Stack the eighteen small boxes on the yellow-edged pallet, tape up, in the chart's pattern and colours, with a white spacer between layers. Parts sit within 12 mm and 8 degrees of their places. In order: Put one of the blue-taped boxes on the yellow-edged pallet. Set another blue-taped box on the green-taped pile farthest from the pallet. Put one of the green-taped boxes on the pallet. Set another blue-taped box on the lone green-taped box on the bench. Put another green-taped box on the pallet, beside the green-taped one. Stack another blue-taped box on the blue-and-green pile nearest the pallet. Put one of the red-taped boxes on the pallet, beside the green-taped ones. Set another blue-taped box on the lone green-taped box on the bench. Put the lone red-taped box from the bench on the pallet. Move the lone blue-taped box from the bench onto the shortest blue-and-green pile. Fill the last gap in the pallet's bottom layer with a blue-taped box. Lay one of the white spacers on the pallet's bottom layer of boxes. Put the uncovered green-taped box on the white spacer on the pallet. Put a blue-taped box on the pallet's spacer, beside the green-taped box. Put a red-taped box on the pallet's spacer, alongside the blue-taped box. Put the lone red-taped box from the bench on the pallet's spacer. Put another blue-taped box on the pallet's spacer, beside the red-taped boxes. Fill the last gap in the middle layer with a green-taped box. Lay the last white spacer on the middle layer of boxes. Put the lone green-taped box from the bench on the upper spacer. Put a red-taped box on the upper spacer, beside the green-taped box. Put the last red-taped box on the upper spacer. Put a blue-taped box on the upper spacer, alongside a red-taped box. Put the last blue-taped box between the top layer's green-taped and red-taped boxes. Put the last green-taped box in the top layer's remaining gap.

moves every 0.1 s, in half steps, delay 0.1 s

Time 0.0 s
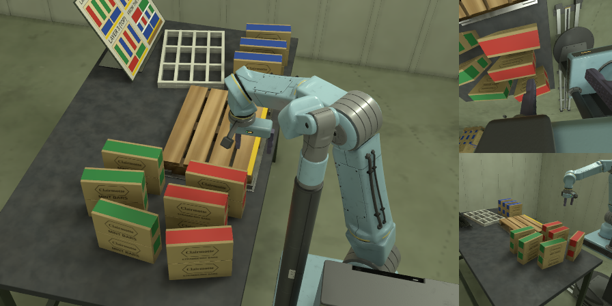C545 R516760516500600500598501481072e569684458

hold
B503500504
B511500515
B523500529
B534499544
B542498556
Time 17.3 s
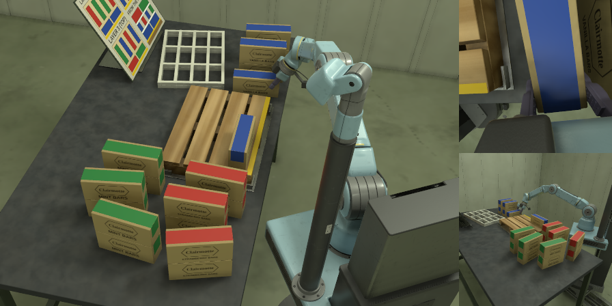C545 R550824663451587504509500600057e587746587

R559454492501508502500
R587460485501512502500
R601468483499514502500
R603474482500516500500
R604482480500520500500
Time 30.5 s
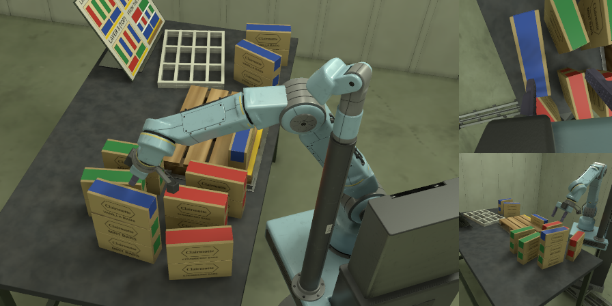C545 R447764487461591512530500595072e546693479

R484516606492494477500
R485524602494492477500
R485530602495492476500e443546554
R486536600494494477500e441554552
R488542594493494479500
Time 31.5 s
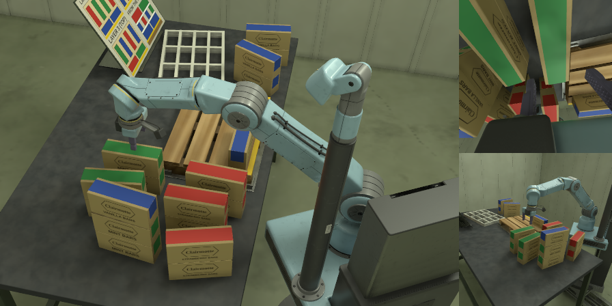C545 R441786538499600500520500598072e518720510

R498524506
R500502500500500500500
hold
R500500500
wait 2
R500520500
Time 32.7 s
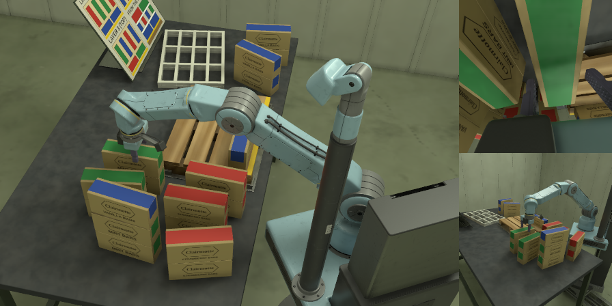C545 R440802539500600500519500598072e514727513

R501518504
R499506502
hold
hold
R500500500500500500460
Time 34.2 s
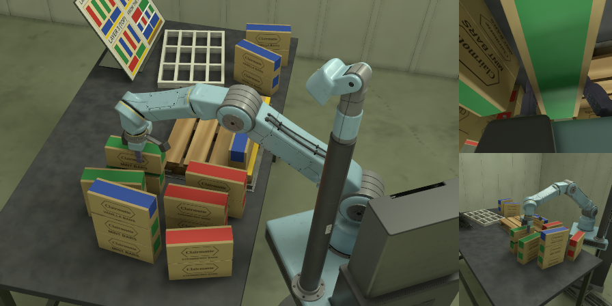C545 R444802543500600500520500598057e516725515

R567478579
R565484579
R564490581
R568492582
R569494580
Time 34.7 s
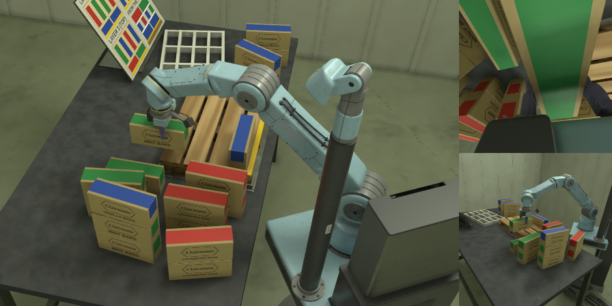C545 R461797565500600500520500598057e526717526

R567498579e529490535
R566498581e527494537
R566500581e530496540
R566504581e530500542
R568508582
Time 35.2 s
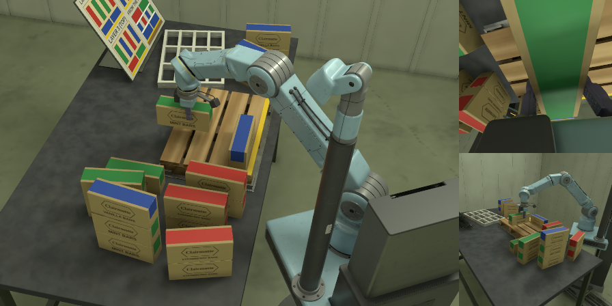C545 R479797587500600500520500598057e535714537

R567510579
R563514576
R549522560
R535528543
R517518521
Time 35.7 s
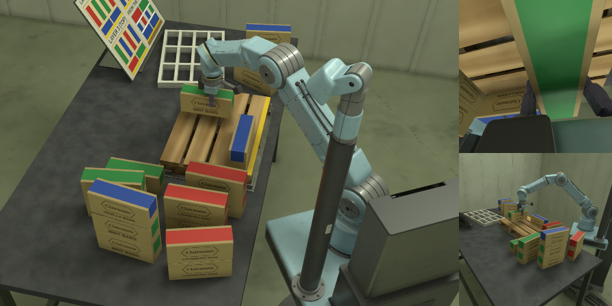C545 R497803609500600500520500598057e543718550

hold
hold
hold
hold
R500510500
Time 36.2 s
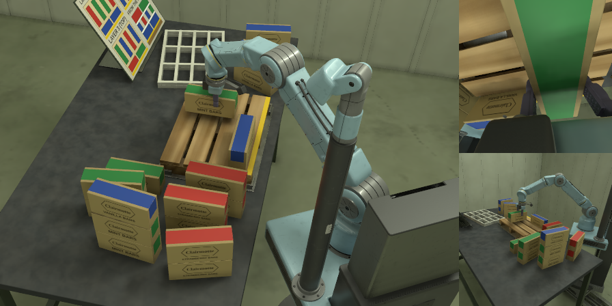C545 R498804610500600500520500598057e543719551

R500520500
R500526500
R500522500
R500512500
R500502500
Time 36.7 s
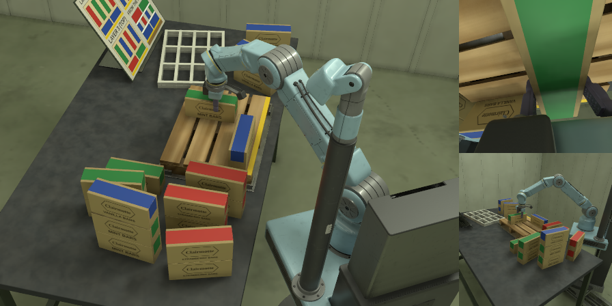C545 R498810610500600500520500598057e542721552

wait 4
R501500498
hold
hold
hold
R500502500500500500515
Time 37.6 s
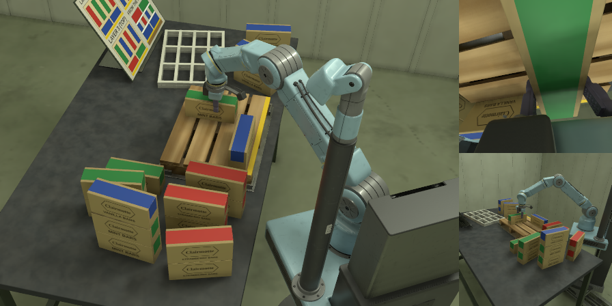C545 R498810610500600500520500598057e542721552

hold
hold
hold
hold
hold
R499490498
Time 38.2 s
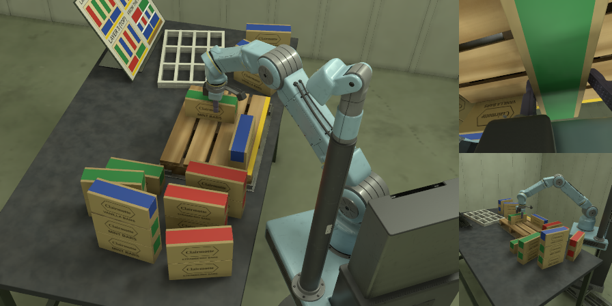C545 R498810610500600500520500598072e542721552

R497470495
R499446496
R503424503499502502500
R519422522501506504500
R538434548502510509500
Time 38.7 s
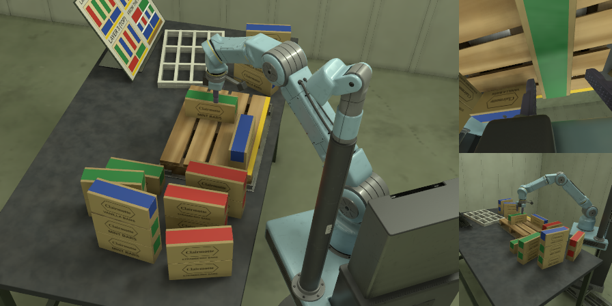C545 R500795611499600501522499598072e546715549

R553454569502514513500
R559470577502518515500
R559480577504518514500
R562486580506518514500
R562490580506518514500
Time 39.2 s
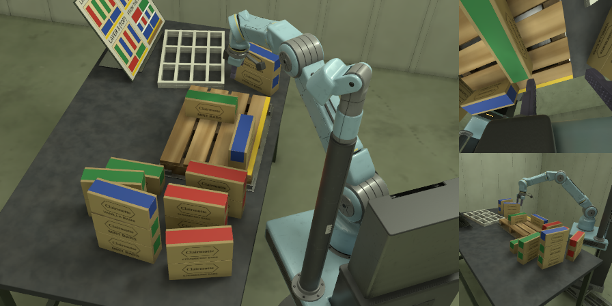C545 R514787630487599505535500594072e556714556

R564492583506518514500
R562496582508518515500e535522539
R563500585508518515500
R562506582508518515500
R562512580509518513500
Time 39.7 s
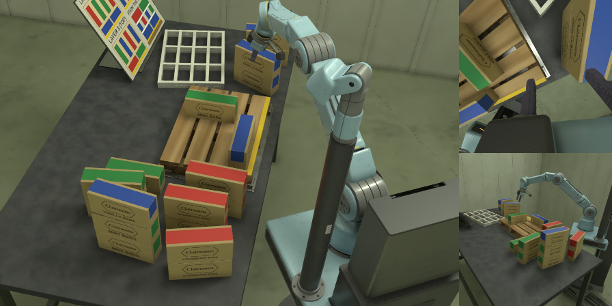C545 R531785652476596514551500586072e566720567

R553520569507516510500
R540528551506512508500
R526526532505508505500
R511512513
R499502502
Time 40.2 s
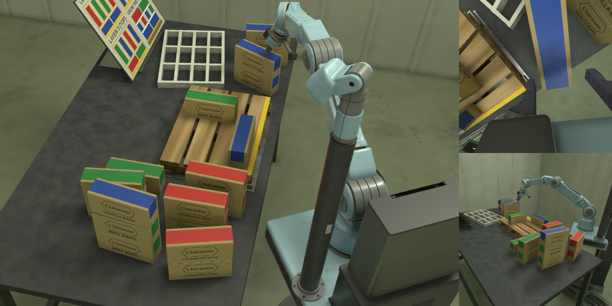C545 R543791667470593523560500580072e575729577

hold
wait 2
R500520500
R502540501
R501550502
R501544502
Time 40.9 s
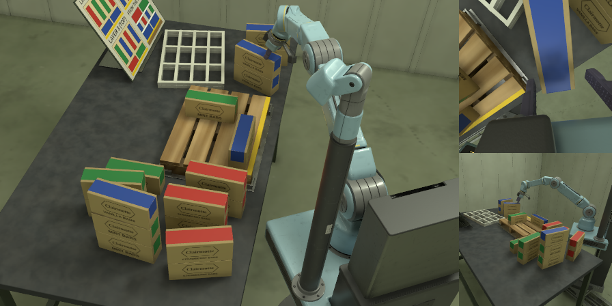C545 R543795667470593523560500580072e575730577

R503538503
R505532505
R503518505
hold
R502500501
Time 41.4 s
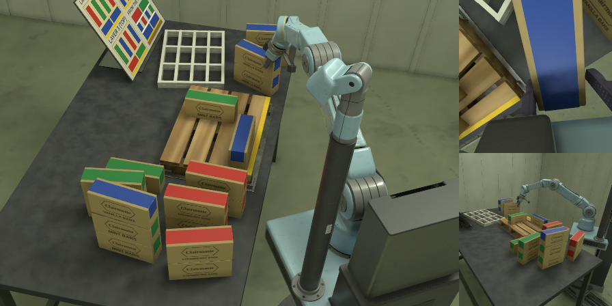C545 R543805668470593523560500580072e575735580

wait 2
R500500500
R500500500500500500460
R500500500500500500460
R500500500500500500460
R500500500500500500460
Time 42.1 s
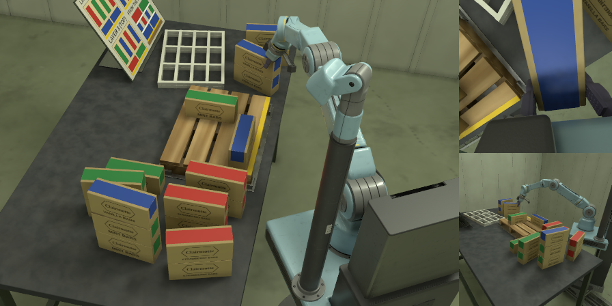C545 R543805668470593523560500580058e575734580

R500500500500500500490
R500500500500500500490
R499484498500500500490
R494458492
R481438474502496501500
R461436447502494501500
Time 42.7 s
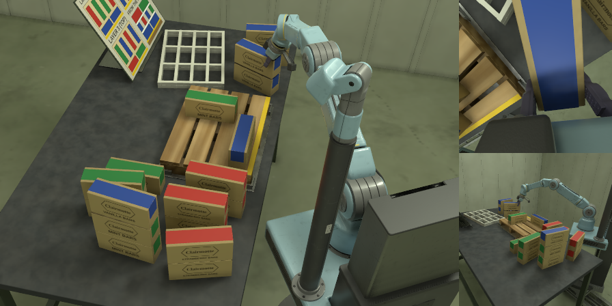C545 R543801667470593522560501580057e575733579

R445448424502492501500
R439462416502492501500
R437472413499492502500
R437478415500490500500
R435482413502490501500e473452440
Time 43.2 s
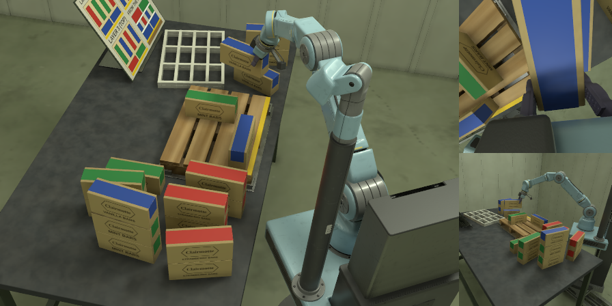C545 R529789648469593520555500584057e570715565

R434484410501492502500e473456440
R436486411499492502500
R436488411500490500500
R437490413502490501500
R435492413502492501500
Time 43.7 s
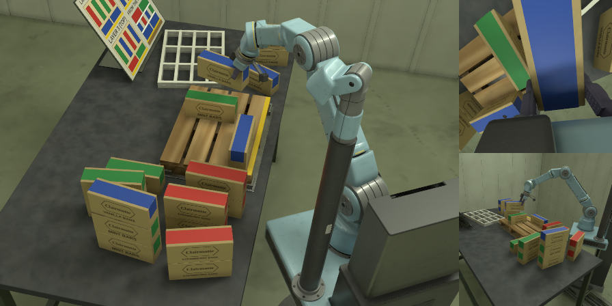C545 R511786623468593517547500588057e563704549

R434494410501492502500
R435496413501490502500
R436496411501490502500
R435498413502490501500
R434500410500490500500
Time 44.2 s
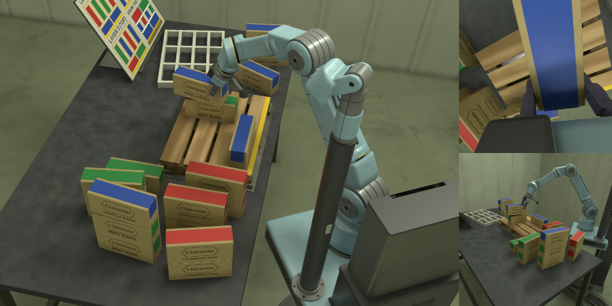C545 R493785599466593515540500592057e557699537

R435500413499492502500
R437502413501492502500
R437504413502490501500
R435506413502490501500
R435508413501490502500
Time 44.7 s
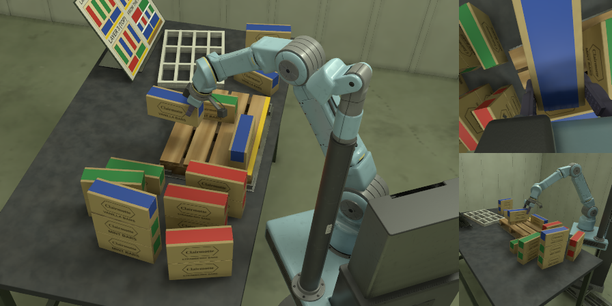C545 R475786575465593512532500595057e550698526

R434512410501490502500
R435516413501492502500
R437522415501492502500e454518458
R440526418502492501500
R448534427500492500500
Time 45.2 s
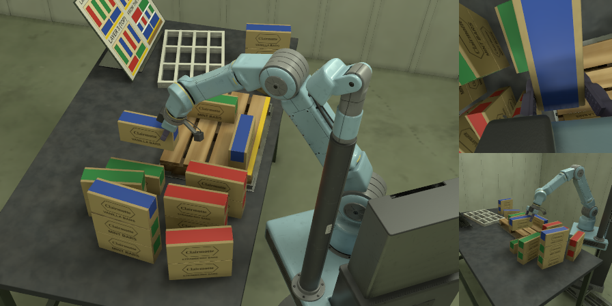C545 R456791549463593509523500597057e536702513

R462542450
R481536474501498502500
R493516488501498502500
R501498498
hold
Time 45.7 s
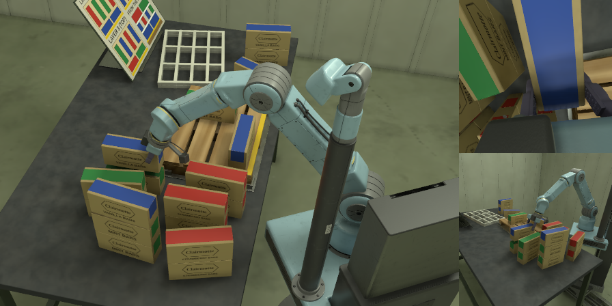C545 R449800538463593507519500598057e531706510

hold
hold
hold
R499496502
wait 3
R500508500
